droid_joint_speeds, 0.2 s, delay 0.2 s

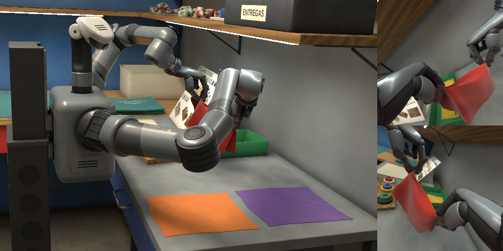R joints 63 73 -35 116 110 -60 8, 533 -78 183, -8 31 -95, 58 79 21, 0, tips 14 36 124, 24 49 125, 6 48 124, -14 43 56. L joints 129 72 -85 122 -98 87 -94, 456 62 238, 28 5 -96, -94 -17 -28, 0, tips 16 -48 120, 25 -62 125, 6 -62 122, -14 -43 57. Torso joints 459. Base. Camera -149 -1466 549, 34 91 -24, 94 -34 5

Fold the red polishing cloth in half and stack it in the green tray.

[0.30, -0.11, -0.34, 0.03, -0.61, 0.17, 0.38, 1.00, 0.000, 0.000, 0.000, 0.000, 0.000, 0.000, 0.000, 0.000, 0.000, 0.000, 0.000, 0.000, -0.05, 0.01, -0.09, 0.00, -0.09, 0.11, 0.31, 1.00, 0.000, 0.000, 0.000, 0.000, 0.000, 0.000, 0.000, 0.000, 0.000, 0.000, 0.000, 0.000, -0.006, 0.000, 0.000, 0.00]
